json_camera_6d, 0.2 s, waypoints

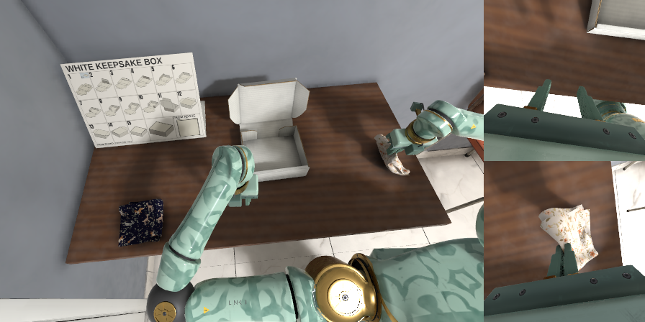R 492 -33 789, 3 34 94, 100 -7 -1, 3. L -15 111 674, 2 50 87, 100 -1 -1, 50. Base. Camera 764, -2 -50 -87
{"right": {"position": [0.492, -0.033, 0.789], "rotation": [-0.060, -0.938, 0.341, 0.998, -0.066, -0.006], "gripper": 0.003}, "left": {"position": [-0.015, 0.111, 0.674], "rotation": [-0.004, -0.867, 0.499, 1.000, -0.013, -0.014], "gripper": 0.050}, "base": [0.000, 0.000, 0.000]}

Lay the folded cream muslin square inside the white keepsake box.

{"right": {"position": [0.489, -0.043, 0.773], "rotation": [-0.058, -0.937, 0.345, 0.998, -0.062, -0.001], "gripper": 0.003}, "left": {"position": [-0.015, 0.111, 0.674], "rotation": [-0.004, -0.867, 0.499, 1.000, -0.013, -0.014], "gripper": 0.050}, "base": [0.000, 0.000, 0.000]}
